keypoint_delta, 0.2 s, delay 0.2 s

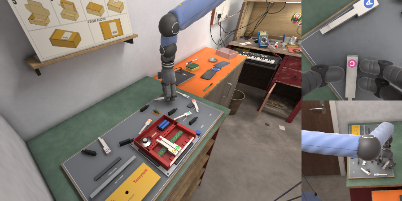R 70 491 677, 1 100 0, 20 0 -98, 21, tips 0 -23 159, 15 21 161, -15 21 160. Camera 524, -3 60 80, 100 4 0

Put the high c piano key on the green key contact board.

R500505499498501504500501495t500500500i500500500m500500500
